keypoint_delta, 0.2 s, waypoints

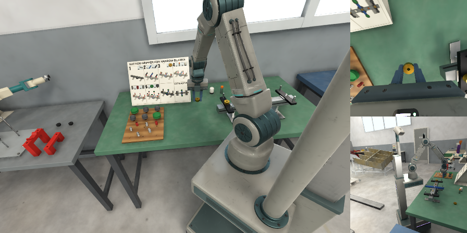R 82 540 814, 0 100 1, 99 0 -10, 27. Base. Camera 1451, -6 63 77, 100 9 0

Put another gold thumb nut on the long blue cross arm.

R548478482527499492475499506
